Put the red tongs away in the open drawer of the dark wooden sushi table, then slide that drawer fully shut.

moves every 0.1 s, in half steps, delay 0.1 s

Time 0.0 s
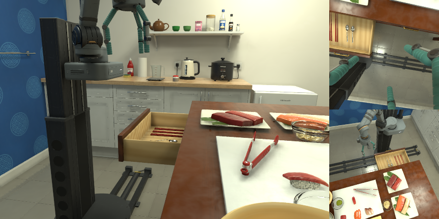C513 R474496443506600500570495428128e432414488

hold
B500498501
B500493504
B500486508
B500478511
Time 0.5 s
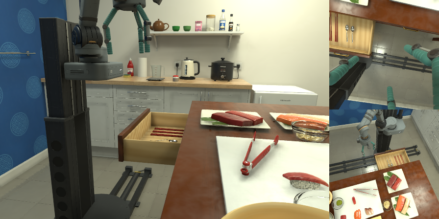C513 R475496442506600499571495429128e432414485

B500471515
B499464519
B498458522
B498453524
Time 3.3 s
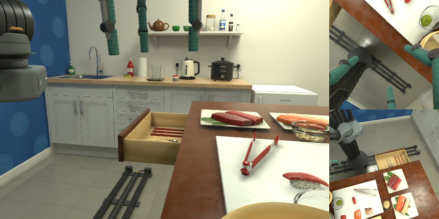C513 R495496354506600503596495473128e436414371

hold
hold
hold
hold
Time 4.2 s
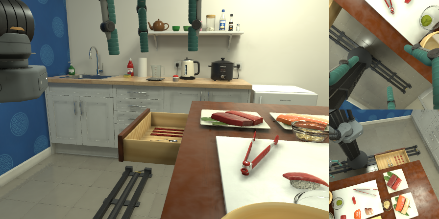C513 R496496354507600503596495474128e437414371

R584542508507458468460
R602552516507450462460
R609558528509446462460
R607562538509446466460
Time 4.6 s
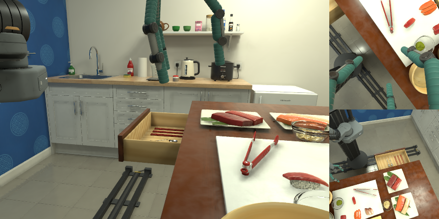C513 R515506357526595515596473506104e445420365

R601566552511448474465
R595568562512448480500
R591570566510448480500
R589572564510450478500
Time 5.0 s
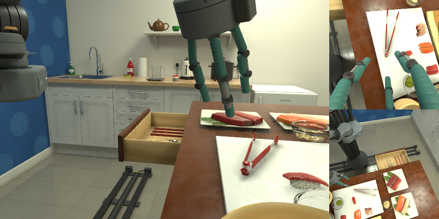C513 R536520369531588535581456539068e464436360

R591574558507450474500
R589572552505452468500
R575562542503462470500
R557548531503472474500
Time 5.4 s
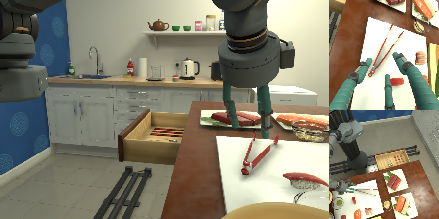C513 R555536381531580551552441562065e480460361

R532524517502486482500
hold
hold
hold
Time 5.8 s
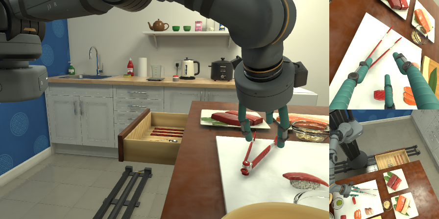C513 R560541384533577555540436565065e482466361

R501506530500500500500e496496512
R499514558
R503532566
R511550556
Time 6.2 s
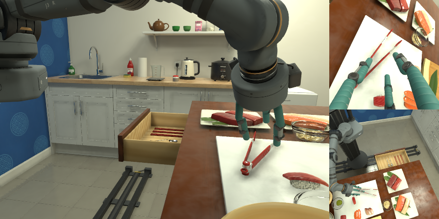C513 R560542391533577555540436565065e482465364

R515558542
R515550526500500500465
R508530512
R502512502
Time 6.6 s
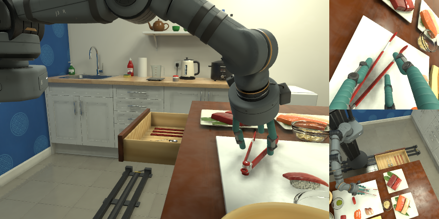C513 R563553400533577555540436565065e486472369

R500504498
R500504498
R500504500
hold
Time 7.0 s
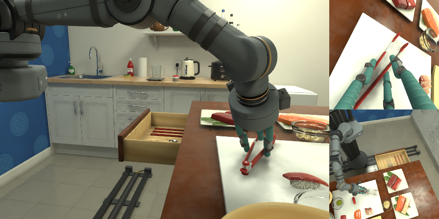C513 R563555400533577555540436565035e486473369

hold
R500498500500500500469
hold
hold
